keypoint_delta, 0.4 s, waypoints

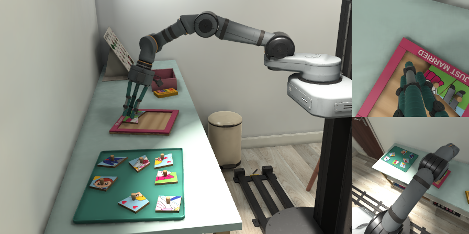R -219 548 1385, -36 90 -23, -86 -22 46, 22. Base. Camera 614, -2 38 92, 100 5 0

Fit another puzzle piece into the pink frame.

R488498341497502507502504515 B500500500
